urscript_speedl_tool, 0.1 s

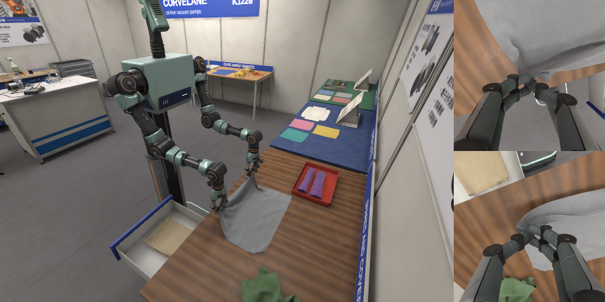R -49 784 685, 1 100 1, 74 -2 67, 0, tips 0 -6 145, 12 7 146, -12 5 147. L 137 783 961, -3 100 -6, -81 -6 -59, 0, tips 0 6 144, 12 -6 146, -12 -4 145. Base. Camera 1716, -1 55 84, 100 2 0

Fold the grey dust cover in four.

speedl(in_tool([-0.029, 0.009, 0.017, 0.01, 0.03, 0.00]), a=5) # right
rq_move(255) # right
set_thumb([0.000, 0.000, 0.000]) # right
set_index([0.000, 0.000, 0.000]) # right
set_middle([0.000, 0.000, 0.000]) # right
speedl(in_tool([0.028, -0.014, 0.017, -0.01, -0.03, 0.00]), a=5) # left
rq_move(255) # left
set_thumb([0.000, 0.000, 0.000]) # left
set_index([0.000, 0.000, 0.000]) # left
set_middle([0.000, 0.000, 0.000]) # left
set_base([0.014, 0.001, 0.00])
